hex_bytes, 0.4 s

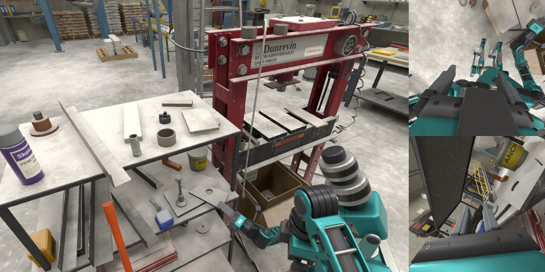R 72 803 648, -74 -18 65, 26 81 52, 28. L 209 550 282, 0 100 0, 30 0 96, 94. Camera 912, 0 56 83, 100 1 0

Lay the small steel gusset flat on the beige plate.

7F7B336DF645789D05B27800800800800800800000
